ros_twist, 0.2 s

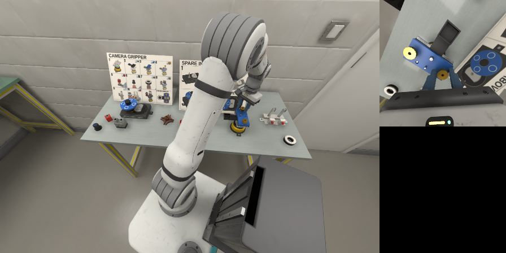R -51 -517 119, 0 -1 -100, 90 -44 0, 32. Base. Head -62 52. Camera -42 83 632, 29 -54 -79, -88 -47 0

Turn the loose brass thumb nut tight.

twist: {linear: {x: 0.000, y: 0.000, z: 0.000}, angular: {x: 0.00, y: 0.00, z: 0.01}}
gripper: {position: 0.019}
cmd_vel: {linear: {x: 0.000, y: 0.000}, angular: {z: 0.00}}
head: {pan: 0.00, tilt: 0.00}
